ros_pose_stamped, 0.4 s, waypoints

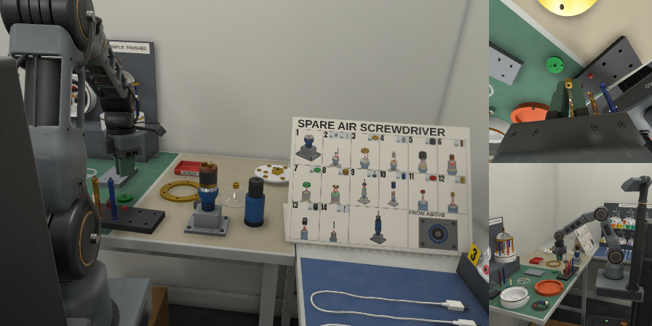R 471 21 105, 0 -1 -100, -74 -67 0, 10. Base. Camera -341 -247 447, 93 -5 -36, -4 -100 5
pose: {position: {x: 0.4711, y: 0.0215, z: 0.1046}, orientation: {x: 0.914, y: -0.407, z: 0.000, w: 0.003}}
gripper: {position: 0.0103}
base: {forward: 0.0000, left: 0.0000, turn_left: 0.000}

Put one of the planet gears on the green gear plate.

pose: {position: {x: 0.4814, y: 0.0505, z: 0.0467}, orientation: {x: 0.974, y: -0.227, z: -0.002, w: 0.000}}
gripper: {position: 0.0000}
base: {forward: -0.0001, left: 0.0000, turn_left: 0.000}
